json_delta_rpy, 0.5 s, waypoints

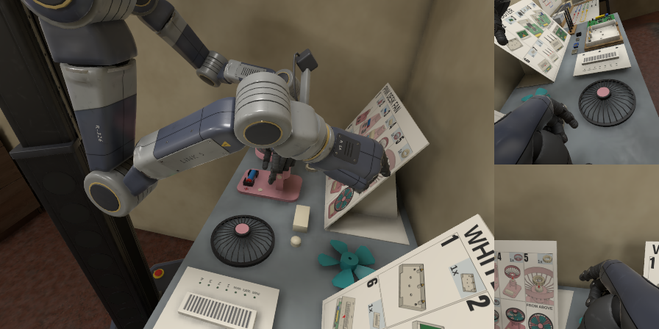R 447 -267 238, 38 55 -74, 82 -57 0, 72, tips 15 -12 123, 15 106 124, 6 44 75, -10 40 66, -21 39 60. L 357 -62 107, -29 2 -96, 6 100 0, 35, tips 15 -13 125, 15 -81 125, 6 -44 74, -10 -40 66, -21 -39 60. Base. Camera 191 -602 490, 17 83 -54, 98 -22 -3

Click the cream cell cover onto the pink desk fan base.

{"right": {"position": {"x": -0.1, "y": -0.1, "z": 0.0}, "thumb": {"thumb_x": -0.2, "thumb_y": 0.3, "thumb_z": 0.1}, "index": {"index_x": 0.3, "index_y": 0.1, "index_z": 0.5}, "middle": {"middle_x": 0.0, "middle_y": 0.0, "middle_z": -0.1}, "ring": {"ring_x": 0.0, "ring_y": 0.2, "ring_z": 0.1}, "little": {"little_x": 0.2, "little_y": 0.4, "little_z": 0.9}}, "left": {"position": {"x": 33.5, "y": -32.9, "z": -12.3}, "rotation": {"roll": -0.1, "pitch": 3.0, "yaw": 34.3}, "thumb": {"thumb_x": 0.1, "thumb_y": 0.1, "thumb_z": 0.0}, "index": {"index_x": 0.4, "index_y": 0.4, "index_z": -0.1}, "middle": {"middle_x": 0.0, "middle_y": 0.0, "middle_z": -0.6}, "ring": {"ring_x": -0.1, "ring_y": 0.0, "ring_z": -0.3}, "little": {"little_x": -0.4, "little_y": -0.1, "little_z": -0.7}}, "base": {"forward": 0.0, "left": 0.1, "turn_left": 0.0}}
